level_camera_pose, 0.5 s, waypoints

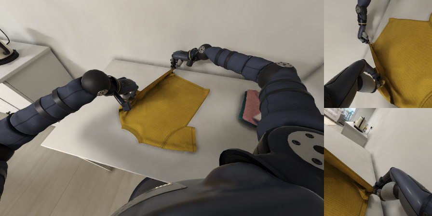R 70 472 655, -28 94 20, -76 -35 55, 0, tips 15 40 125, 21 50 126, 4 47 125, -13 47 122, -28 49 110. L -148 430 361, -21 96 17, -64 -1 -77, 0, tips 16 -41 125, 22 -52 126, 7 -51 126, -13 -47 122, -28 -49 109. Base. Head -22 54. Camera 533, 0 81 58, 100 0 0
R517618414472594520424465555000t500500500i500500500m500500500r500500500l500500500 L463608340479596517436499423000t500500500i500500500m500500500r500500500l500500500 B500500500 E500500

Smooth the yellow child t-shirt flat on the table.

R522620410457585532433447551000t507542475i497476487m502489493 L472612334463591519454499411000t505458475i496526487m498512493 E501500
